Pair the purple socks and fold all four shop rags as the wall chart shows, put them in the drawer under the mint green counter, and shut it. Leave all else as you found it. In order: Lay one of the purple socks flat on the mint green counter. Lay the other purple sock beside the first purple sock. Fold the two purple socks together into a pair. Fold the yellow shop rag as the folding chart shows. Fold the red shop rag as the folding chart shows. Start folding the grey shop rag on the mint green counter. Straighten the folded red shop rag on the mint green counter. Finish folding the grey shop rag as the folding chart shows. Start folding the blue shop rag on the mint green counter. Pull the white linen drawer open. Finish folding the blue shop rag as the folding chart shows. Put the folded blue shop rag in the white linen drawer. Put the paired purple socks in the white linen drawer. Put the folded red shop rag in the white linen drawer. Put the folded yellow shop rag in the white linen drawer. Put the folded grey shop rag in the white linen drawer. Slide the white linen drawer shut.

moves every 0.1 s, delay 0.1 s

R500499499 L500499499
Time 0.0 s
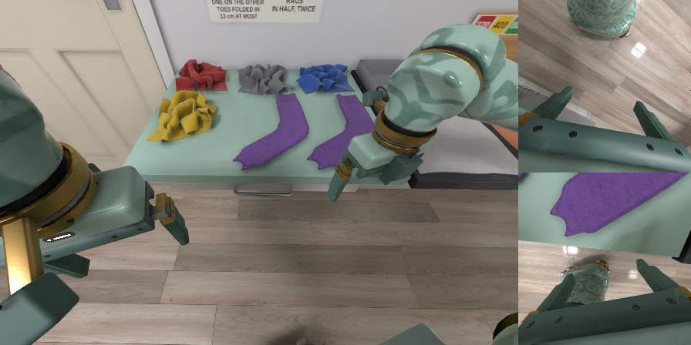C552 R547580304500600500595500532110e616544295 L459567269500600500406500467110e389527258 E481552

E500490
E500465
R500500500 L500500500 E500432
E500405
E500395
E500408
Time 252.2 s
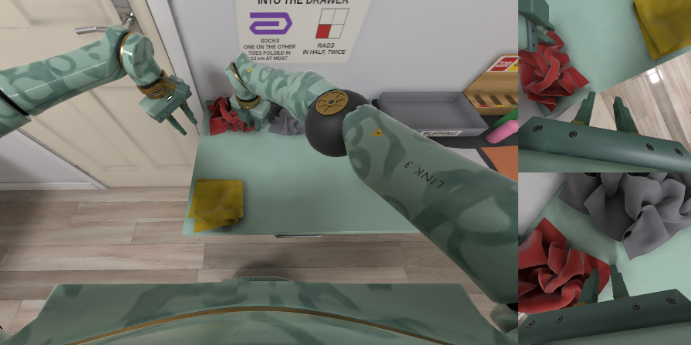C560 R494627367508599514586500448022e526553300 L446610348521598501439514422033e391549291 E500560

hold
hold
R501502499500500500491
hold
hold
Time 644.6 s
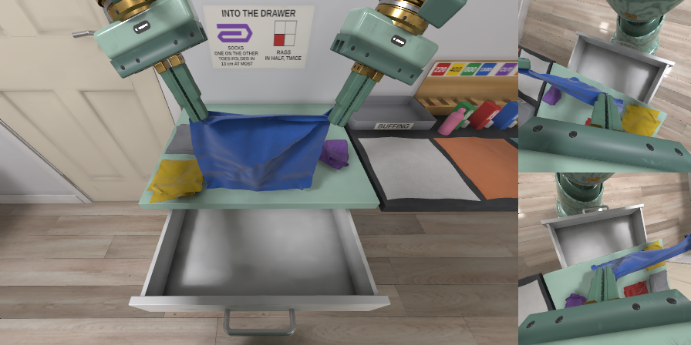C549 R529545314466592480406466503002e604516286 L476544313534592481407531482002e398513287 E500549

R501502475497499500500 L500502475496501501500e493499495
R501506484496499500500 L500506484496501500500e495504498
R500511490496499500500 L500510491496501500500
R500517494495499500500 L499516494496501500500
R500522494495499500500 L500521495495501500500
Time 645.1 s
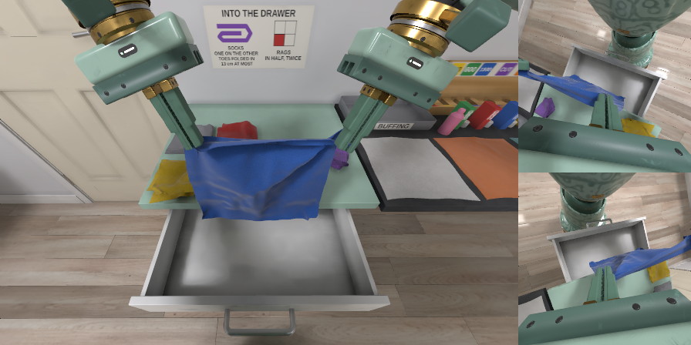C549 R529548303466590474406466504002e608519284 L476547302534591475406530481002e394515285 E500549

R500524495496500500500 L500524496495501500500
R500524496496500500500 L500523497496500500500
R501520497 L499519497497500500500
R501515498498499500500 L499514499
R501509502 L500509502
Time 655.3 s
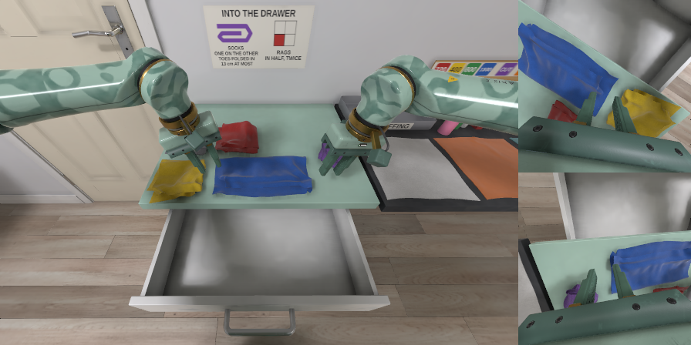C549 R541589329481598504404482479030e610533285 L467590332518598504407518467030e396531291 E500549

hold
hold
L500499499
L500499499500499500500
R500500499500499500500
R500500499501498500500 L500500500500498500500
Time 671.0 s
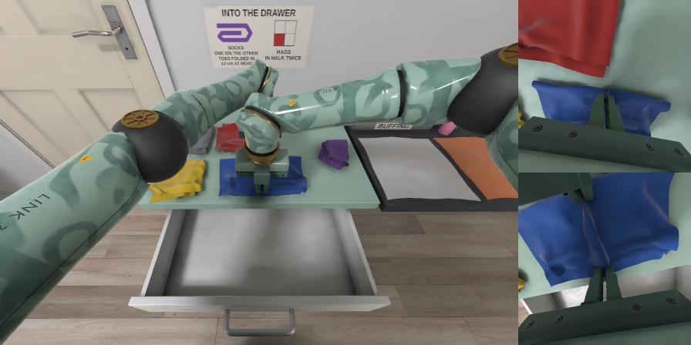C549 R500602326500600504600500499007e565526303 L498605356500599489600500499003e462543299 E500549

R500483499 L500484499500501500500
R500482499 L500482499
R500482499 L499481499
R500481499 L499480499
R499480500 L499480499
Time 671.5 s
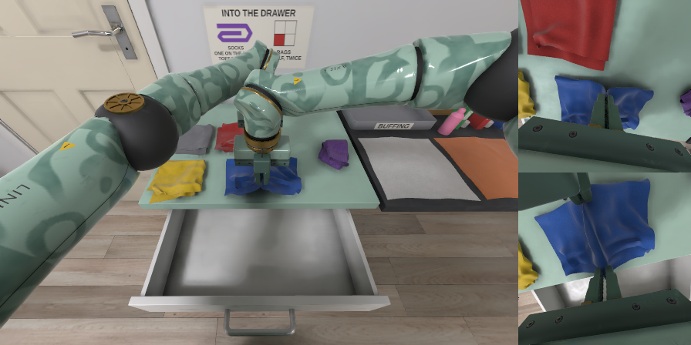C549 R500593326500600504600500498007e566520301 L498596356500599489600500499003e460538300 E500549

R499480499 L500480498
R500480499 L500480498
R500481499 L500481498
R500482499 L500482499
R499483499 L500483498
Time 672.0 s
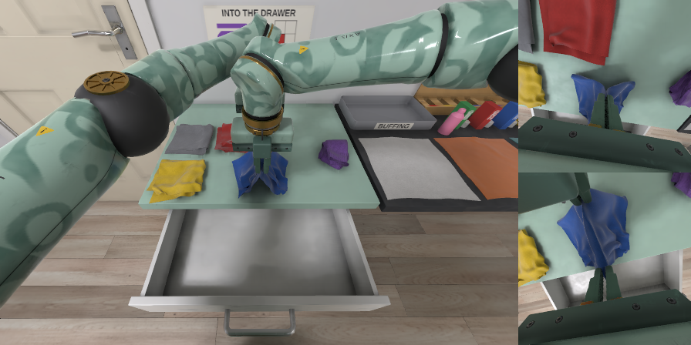C549 R500583326500600504600500498007e566515300 L498586356500599490600500499003e459532300 E500549

R500483499 L500483498
R500482498 L499482497
R500481497 L499481497
R500482496 L499482496
R499482497 L500482496
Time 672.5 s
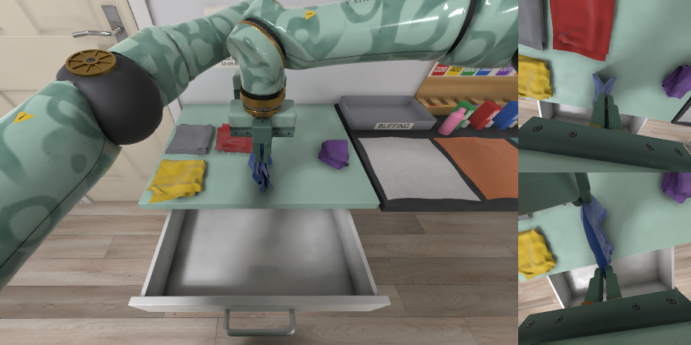C549 R500574325500600504600500499007e566509298 L497577355500599489600500499003e459527299 E500549

R499483497 L500483496
R500484496 L499484496
R500487496 L499487496
R500489497 L499489497
R500492498 L500492498
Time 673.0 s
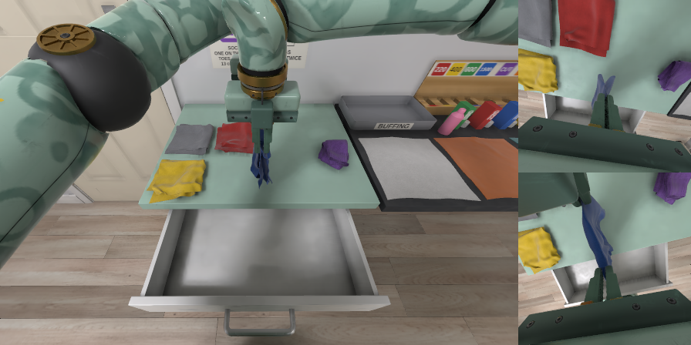C549 R499566323500600504600500499007e566505296 L497569353500599489600500499003e458522299 E500549

R500494499 L500494498500499500500
R500497499
hold
hold
hold
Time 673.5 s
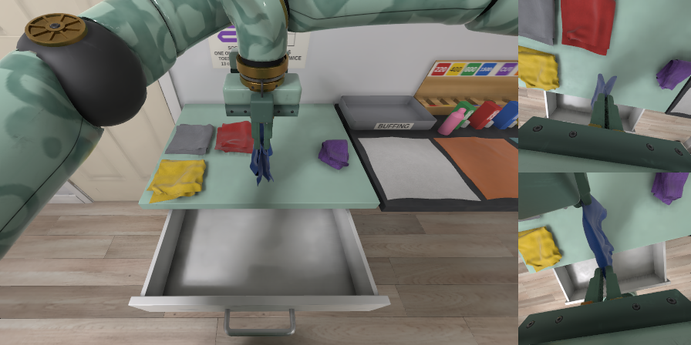C549 R499563323500600504600500499007e566503295 L497566353500599489600500500003e458521298 E500549

hold
hold
hold
hold
hold
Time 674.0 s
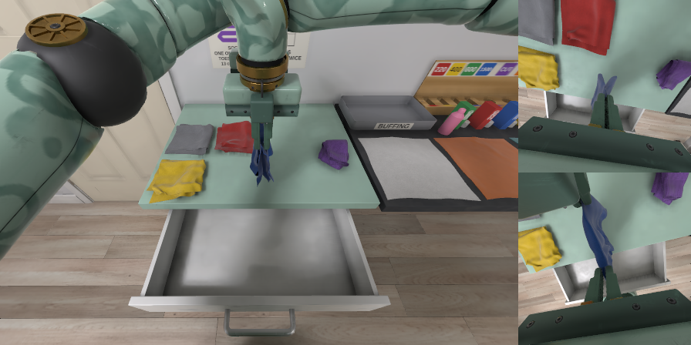C549 R499563323500600504600500499007e566503295 L497566353500599489600500500003e458521298 E500549

hold
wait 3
R498499497 L498499497
R496499494 L496498494
R493498490501499500500 L493497490
R491497486501499501500 L491497486500500501500e472499505
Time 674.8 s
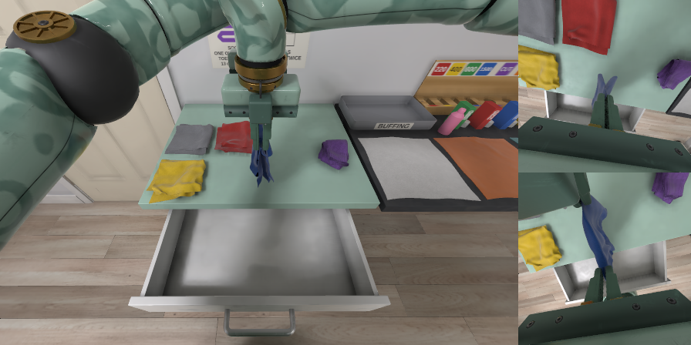C549 R499563322500600504600500499007e566503295 L496566352500599489600500500003e454520299 E500549

R489496483 L488496483
R487497481499500501500 L486496480499500501500
R484496479499500502500 L483496478499500501500
R483497478 L483497477499500502500
R482497478500500502500 L482497477
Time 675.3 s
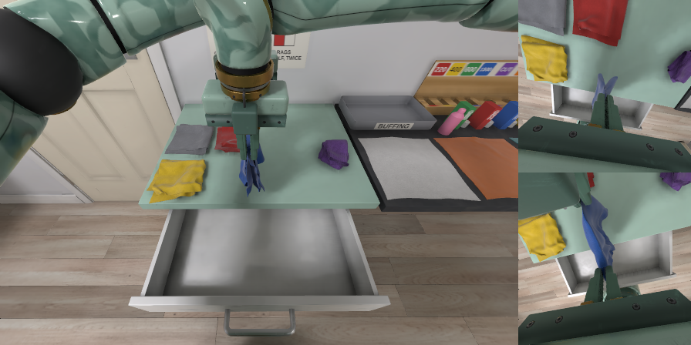C549 R493562313498600504600502500007e563502295 L490565343499599490600501500003e438519300 E500549

R481497478 L481497478499500502500
R482497480500499502500 L481498480499500502500
R482498481500499502500 L482499481499500502500
R482499483500500502500 L482499483500500502500
R481500484500500502500 L481499484500500503500
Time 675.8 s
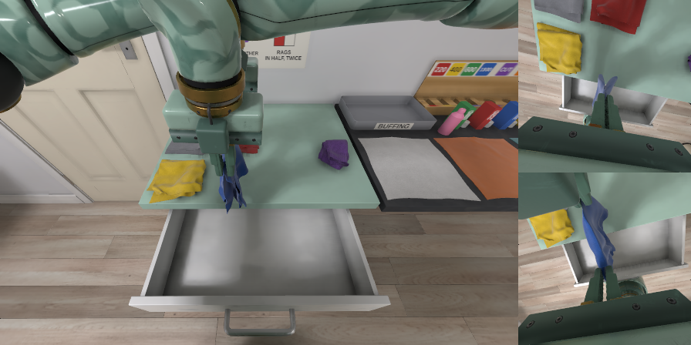C549 R483561303495600505600505500007e557501295 L481564333496599490600504500003e423518299 E500549

R479500485500500503500 L479499485500500503500
R479500486500500504500 L478500485500500503500
R477499486501500504500 L477500486500500504500
R476500486501499504500 L476500486500500504500
R476500486501499504500 L476500486500500504500
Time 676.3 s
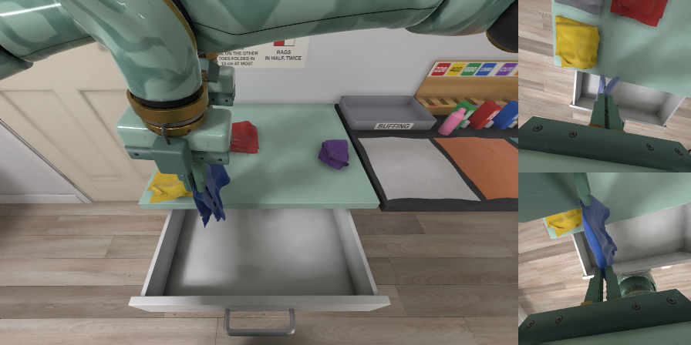C549 R473561295490599505600510500007e550502294 L470564325491599490600509500003e412517295 E500549

R476500487500500504500 L476500487500500504500
R475500487500500504500 L475500488500500505500
R475500487500500505500 L475500488500500505500
R476500488501500505500 L476500488500500505500
R477500488501500505500 L477500488500500505500
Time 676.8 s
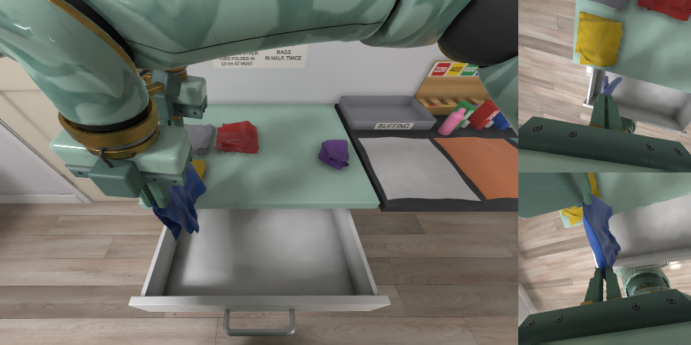C549 R460561289484598506599516501007e540504293 L457564319484598491599516500003e402515290 E500549

R477500488500499505500 L477500489500500505500
R477501488500499505500 L477501489500500505500
R477502488500500505500 L477502489500500505500
R476502488500500506500 L476502488500500506500
R476503489500500506500 L476503488499500506500
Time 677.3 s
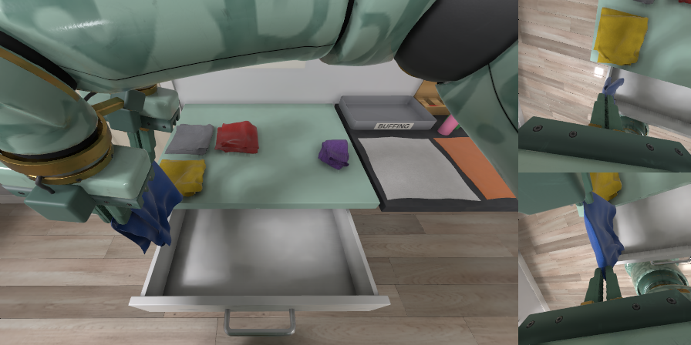C549 R448562283475597506597525501007e532506292 L445565313476597491597525500003e394514284 E500549

R477504489500500506500 L478504489500500506500
R479505490500500506500 L479505491500501506500
R481505491500499506500 L480505492500501506500
R483505493500499506500 L482506494500500506500
R484506495501500506500 L485507495500500505500
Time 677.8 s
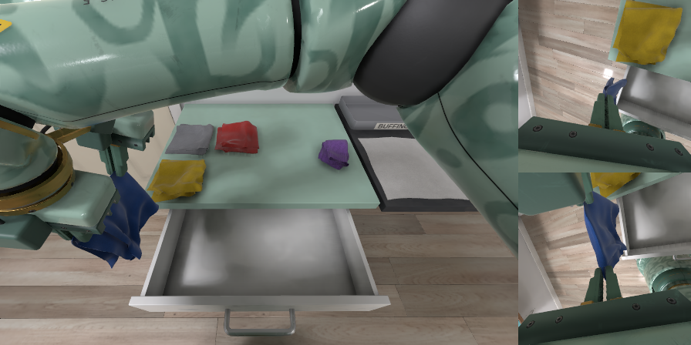C549 R436565278466594505594534501007e525510290 L433567308466594491594534499003e388512279 E500549

R487509497501500505500 L487509497500500505500
R489512498501500505500 L489511498500500505500
R491516499501500505500 L491515499501500505500
R491518499501500505500 L492518499501500505500
R493519499501500504500 L493519500501501504500
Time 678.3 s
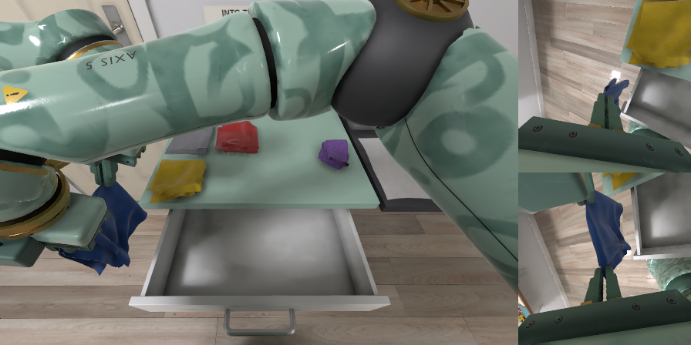C549 R429570276457590507590543502007e522516291 L427573306458590491591542499003e386514278 E500549

R496519499501500503500 L495520500501501503500
R498520499500500503500 L497520500501500503500
R499521499 L499521499e501515506
R499522499500500502500e500517504 L500522499500500502500e501516506
R499522498 L499522500
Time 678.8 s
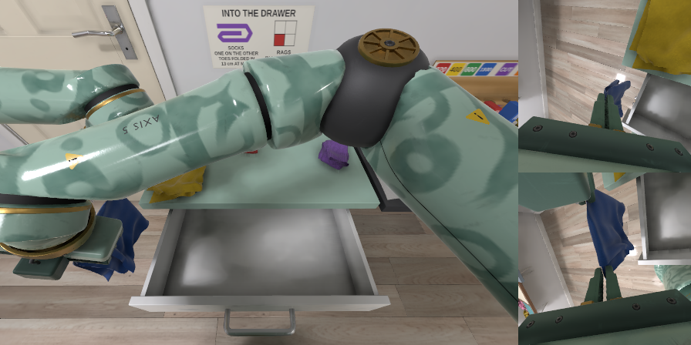C549 R427581277453588507588547502007e521522292 L424584306453588492588548499003e386520280 E500549

R500522499500499502500 L499521500500500501500
R500519499 L500519500500500501500
R500514499 L500514499
R500509499 L500509500
L500504500
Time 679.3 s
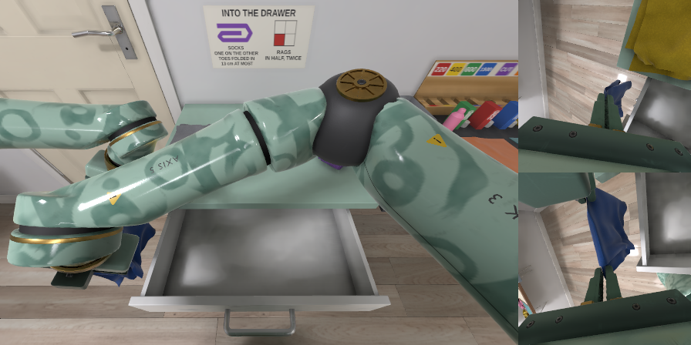C549 R426591276450586507587550503007e521530293 L424594306451587492587549499003e387526283 E500549

hold
hold
hold
hold
hold
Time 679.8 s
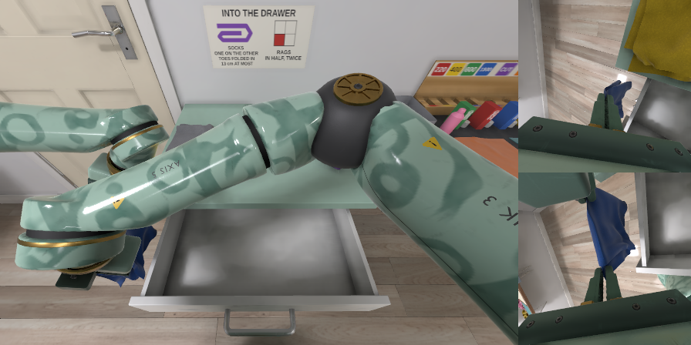C549 R427593276450587507587550503007e521530293 L424595306451587492587549499003e387527283 E500549

hold
R501503500 L501502499
R502507499 L501506499
R503510499 L502510500
R503510500 L504511500
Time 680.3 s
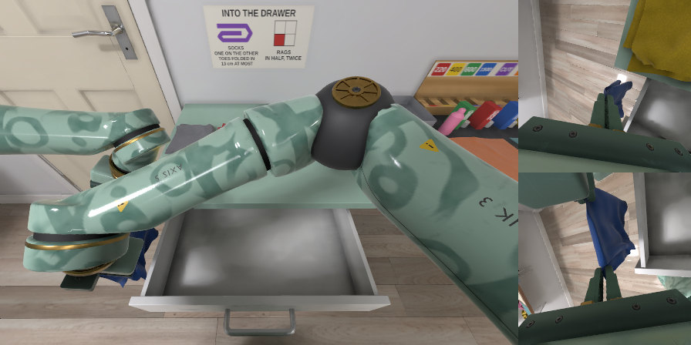C549 R427595276450587507587550503007e521531293 L424597306451587492587549499003e387528283 E500549

R506509500 L506509500501500501500
R509508499500500501500 L508507500
R512507499 L512506500500500501500
R514506499500500501500 L515506499
R516505499 L516506499500500501500
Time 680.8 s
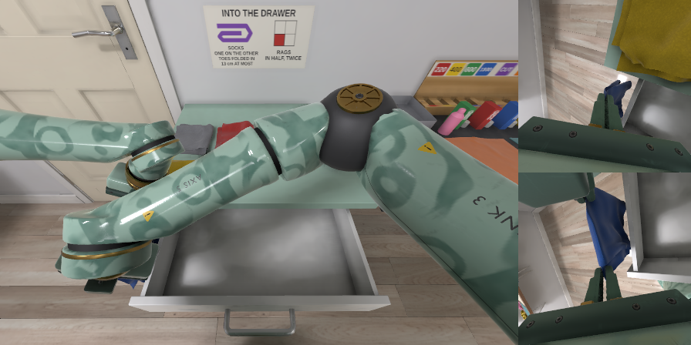C549 R431599276450586507586550503007e524533295 L429602306450586492586550499003e391531286 E500549

R516506499 L516506500
R515507500 L515506500
R515507500500500500500 L514507500
R515507500 L514507500
R515507500 L515507501
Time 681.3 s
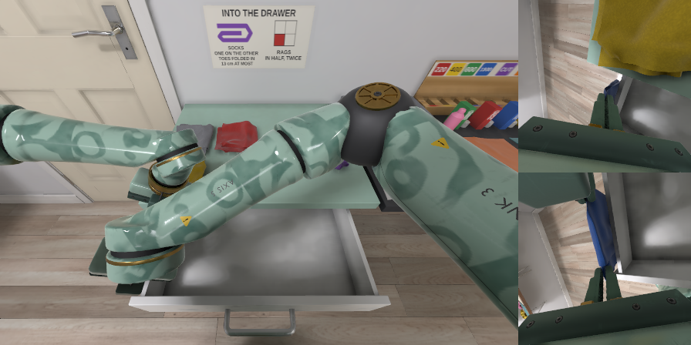C549 R439603277449586507586551503007e530534298 L436606306449586492586551499003e398534292 E500549

R515508501501500499500 L515507501501501499500
R514508501 L514508501
R514508501501501499500 L514508501501500499500
R515508501 L514508502501500499500
R515508501501500498500 L514508501
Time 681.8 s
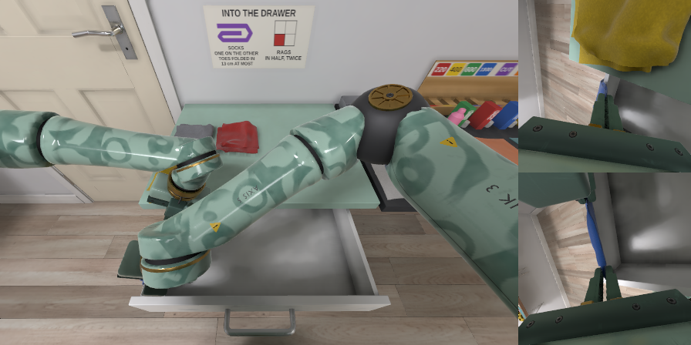C549 R447607277450586509586550503007e535536300 L444610307450587493587550499003e404538295 E500549

R514509500 L514509501502500499500
R514510500501500498500 L514510501
R514510501501501498500 L514510502501500498500
R514510501501501498500 L514509502501501498500
R514511500501500498500 L514510501502501498500
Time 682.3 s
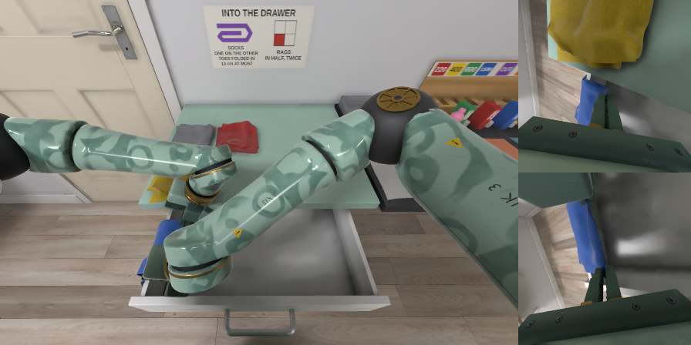C549 R454612278452587511588548503007e539537301 L451615308452588495588548500003e410542297 E500549

R514511500501500498500 L514511501502501498500
R514511500501500498500 L513511501502500497500
R513511500501500498500 L513511501
R513511501501501497500 L513512501501500498500
R514512501501501497500 L514512502502501497500
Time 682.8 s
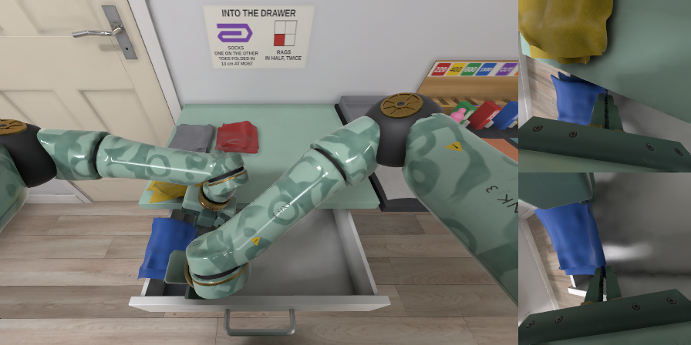C549 R461618279455589512589545504007e543539302 L458621308455589497589545500003e415547299 E500549

R514512501501500497500 L513512502
R513512500501500497500 L512512501501500497500
R512511500 L512511501501500497500
R512511499500500497500 L512510500501500497500
R512510499500500497500 L512510500501500497500e508505501
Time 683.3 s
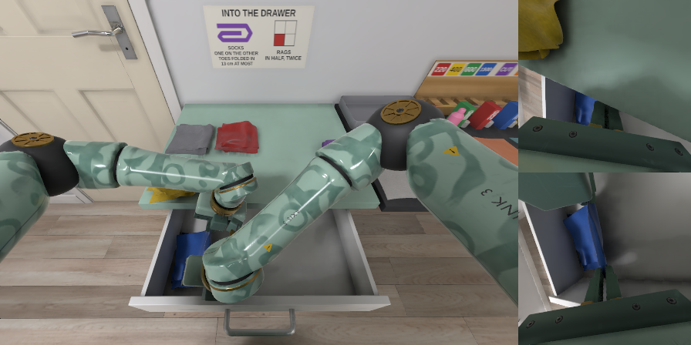C549 R468625280459590514591541504007e545541302 L465627309460592499592540501003e419553299 E500549

R511509500500500497500 L511510500500500497500
R510508500500501497500 L510509501500500497500
R508506500 L508507501
R506505499500500498500 L505504500501500498500
L503502500
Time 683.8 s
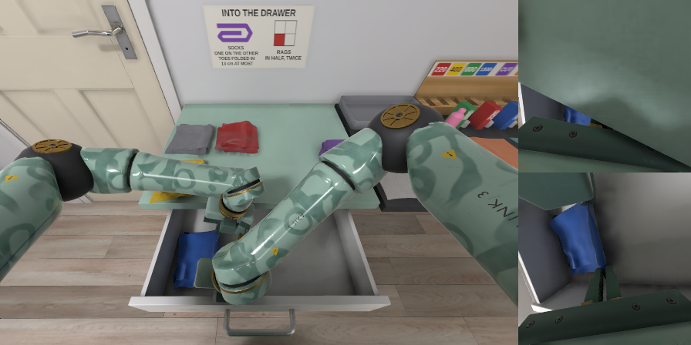C549 R473629280464592514593536503007e546543303 L470632309464593498593536501003e422556299 E500549

hold
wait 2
L500499500500500500510
R501499499 L500499500500500500505
R501499499500500500506 L500499500501501500510
R502499499 L501499500
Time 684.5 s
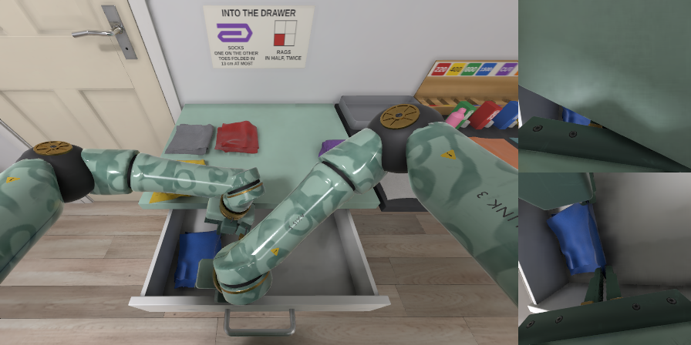C549 R473630280465592514593535503011e546543303 L471632309465594499594535501003e422557299 E500549

R502499500500500500507 L502500499500500500517
R502500500 L502500499
R503500500 L503499499
R506499499 L506498500
R509497500500500500503 L509497500500500500503
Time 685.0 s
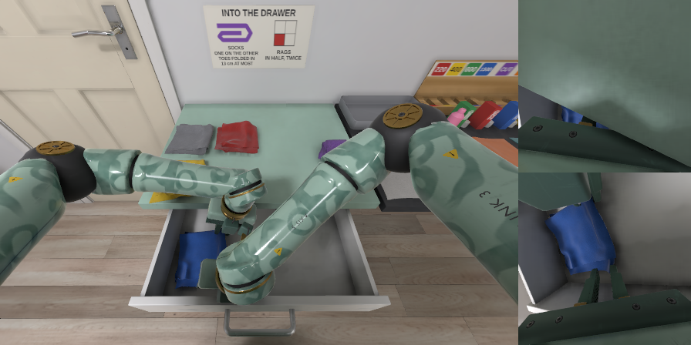C549 R475630280465592514593535503020e547543303 L472632309465594499594535501020e423557299 E500549

R511496500 L511497500
R512496500 L513496499
R513495499 L513494499
R512493499 L512492499
R511490500 L512490500
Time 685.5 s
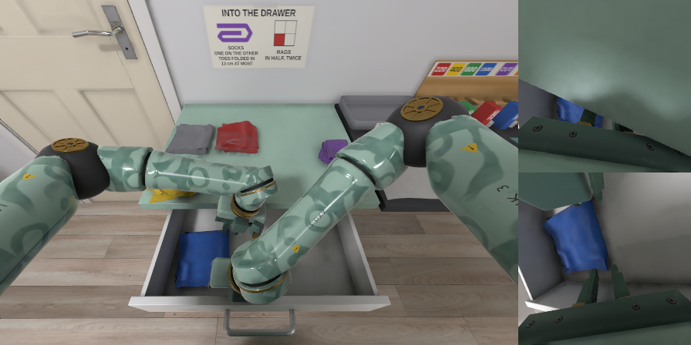C549 R480627280464592514593535503023e552541303 L478630310465594499594535501023e428556300 E500549

R509487500500500499503 L511487500500500499503
R509483500500500497500 L511483499499500498500
R508480500499500497500 L509480499499500497500
R508478500499500497500 L507478499499500497500
R509478500498501496500 L503477500499500496500
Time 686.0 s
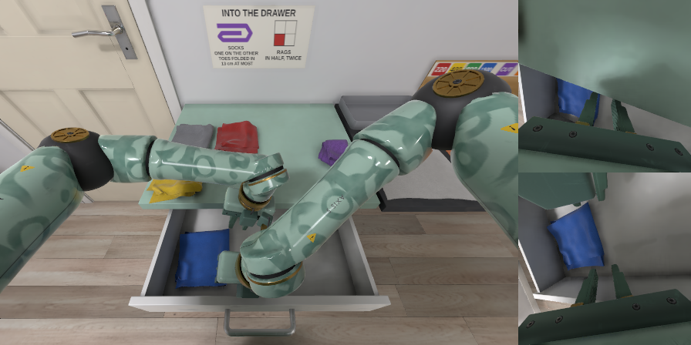C549 R485619280467593513594533503026e557533304 L483622310468595498595532501026e432552301 E500549

R508476501497501496500 L501473500499500495500
R508476502496501496500 L499471500499500495500
R509474503495501495500 L498469501499500494500
R510474504495502495503 L497470501499500493500
R510476505495503495500 L496472501499500493500
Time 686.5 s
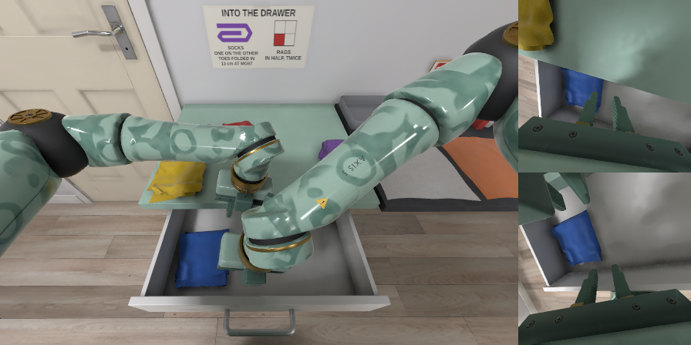C549 R490606281475596508597525500026e561521302 L483608310477597497597523500026e426545301 E500549

R515480506496504494500 L496477503500500494500
R521482509496506494500 L494481505500499494500
R530484512496509494500 L491483507500499494500
R538485517496511493500 L487484510501500494500
R544486520497513492503 L485485513501500494500
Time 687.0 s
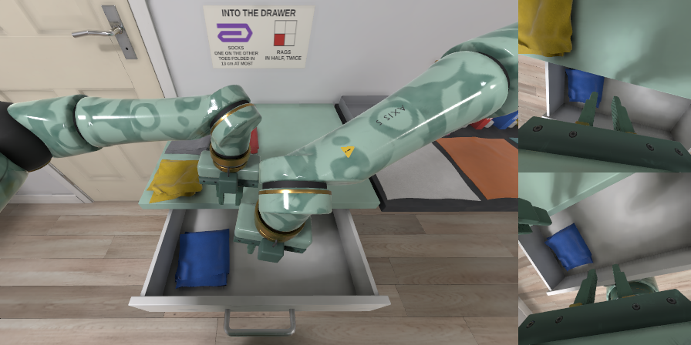C549 R501597285485599503598516487029e571512298 L480597313489599497599511501026e417541300 E500549

R547487521497515492500 L484487514501500494500
R546488520497514493500 L484488514501500494500
R543490520498513493500 L485490513502500495500
R535492517499511494500 L488492511502500497500
R525495512500508495500 L491495507501500498500
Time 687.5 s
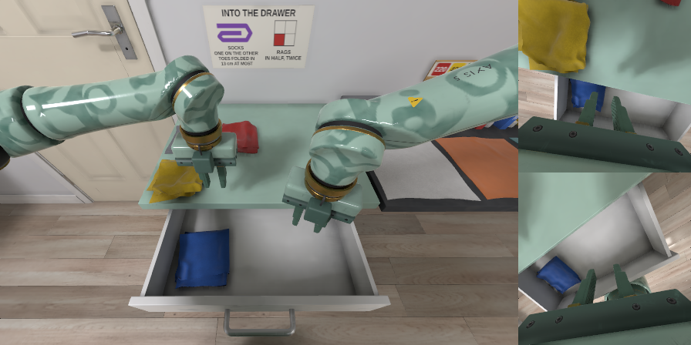C549 R523591296497600500593503464032e590507290 L472591320499600499600501501026e405539296 E500549

R516497507500505497503 L495497504
L498498502
hold
hold
hold
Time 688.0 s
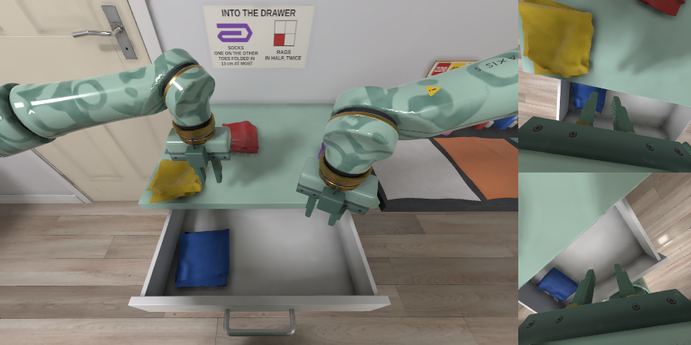C549 R529590298500600499591500458035e594506288 L470590322500600500600500501026e403538295 E500549

L500500499
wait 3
B501500500
B504500500
B509500501
B514500501
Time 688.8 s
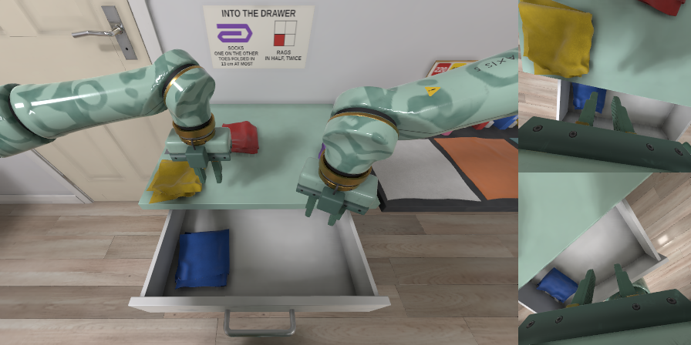C549 R529589299500600500591500458035e594506288 L470590322500600500600500501026e403538295 E500549

B516500502
B516500502
B515500501
B512501501
B508501501
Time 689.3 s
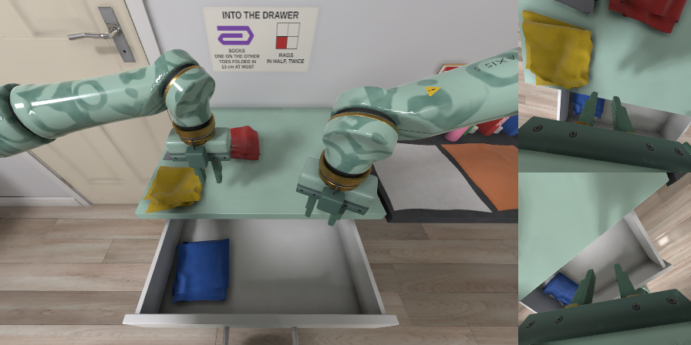C549 R529590299500600499591500458035e594506288 L470590322500600500600500501026e403538295 E500549

hold
hold
hold
hold
R501499501500500500505
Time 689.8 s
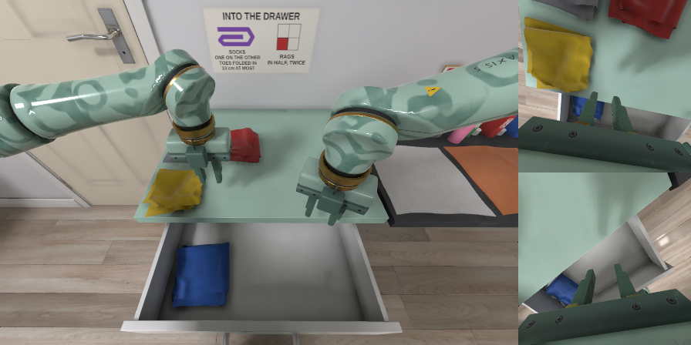C549 R529590299500600499591500458035e594506288 L470590322500600500600500501026e403538295 E500549

R504499502500499500511
R507498505501498500500
R510498508501497500505
R513497511502496500500
R515497513502495500506
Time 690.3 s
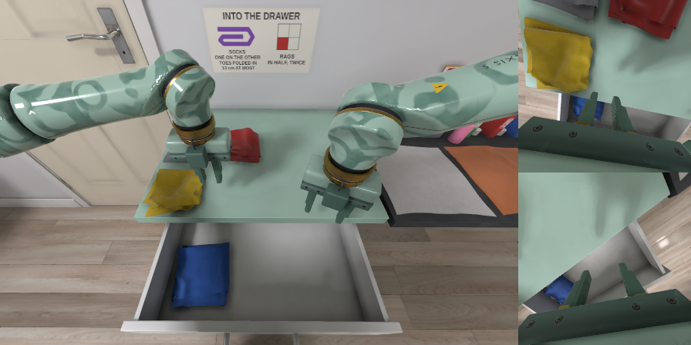C549 R531589301500600500592500461051e596506286 L470590322500600500600500501026e403538295 E500549

R516496515502495499500
R518496517502494499506
R519496519502494499500
R520497519502494499506
R519497520502494499500
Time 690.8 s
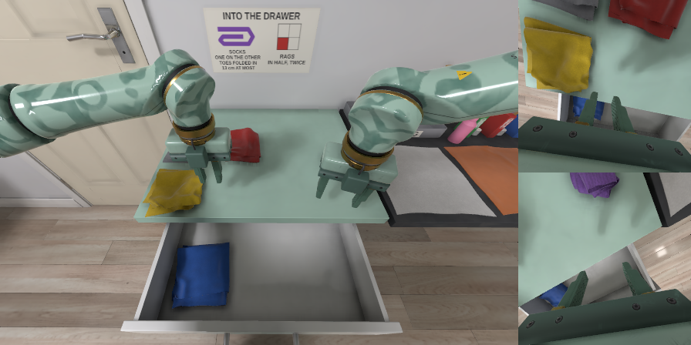C549 R540587309500600503595501470063e602506282 L470590322500600500600500501026e403538295 E500549

R519496521502493499505
R518497521502493499500
R517497520501494499506
R514498520501494499500
R512499520501494500507e504508501
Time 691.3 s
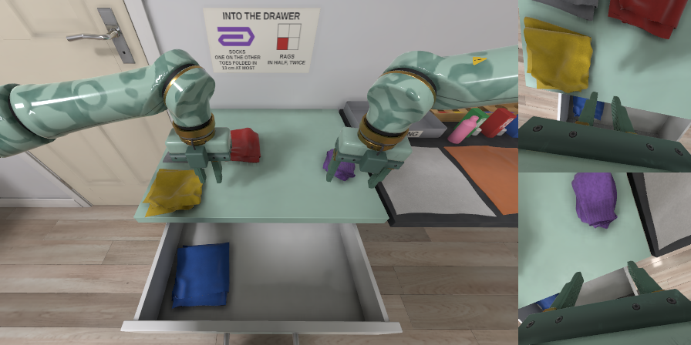C549 R549586320500600506598501481080e606507280 L470590322500600500600500501026e403538295 E500549

R510500521500495500500e503512504
R510500523500495499507e498508506
R509501526499494499500e493504508
R508501528499494499507
R508502527499494499500
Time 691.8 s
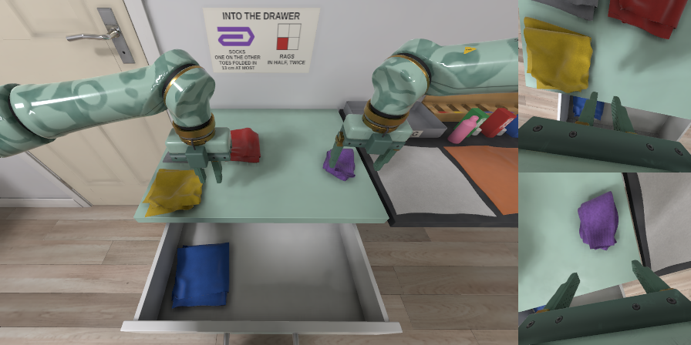C549 R555586332500600506600501492094e605511282 L470590322500600500600500501026e403538295 E500549

R507502524499495499507
R505501518499496500500
R503500512
R502499506
hold
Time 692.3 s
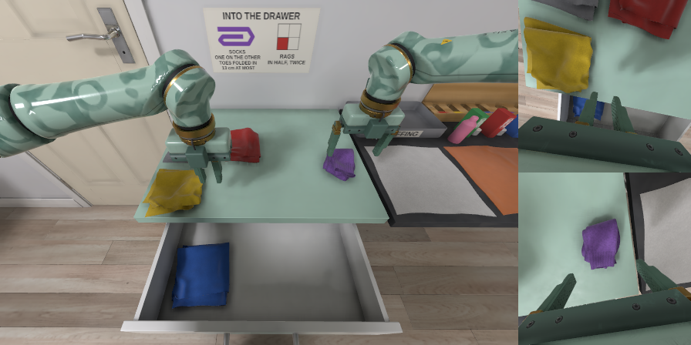C549 R558587344500600503600500500108e600513287 L470590322500600500600500501026e403538294 E500549

hold
hold
R499503502500501500500
R498506504499504500500
R497511507498507500500
R496514508498508500500
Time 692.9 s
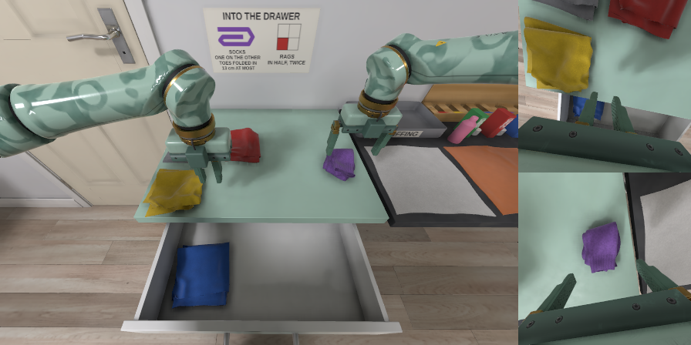C549 R558589345500600503600500497108e599514288 L470590322500600500600500501026e403538295 E500549

R496517507499507500500
R497516506499505500500
R499517504500503500500
R500519501
R500520500
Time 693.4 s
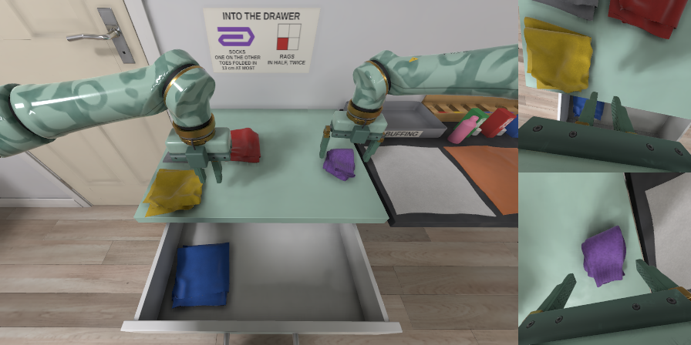C549 R556597349500600499599500487108e594520293 L470590322500600500600500501026e403538295 E500549

R500519499
R500515499
R500510500
R500505500
hold
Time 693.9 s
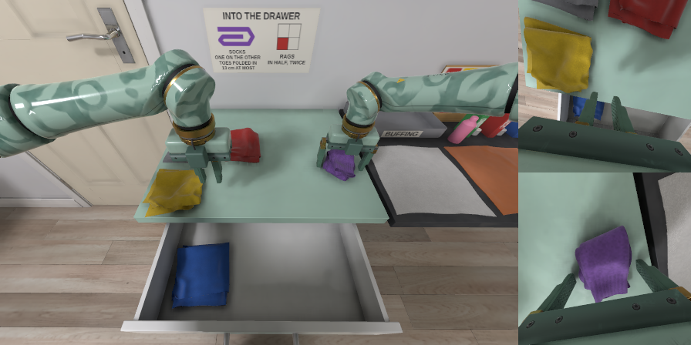C549 R556606349500600500599500486108e594525294 L470590322500600500600500501026e403538295 E500549

hold
R500499499500500500497
R500499499500500500496
hold
R500500500500500500497
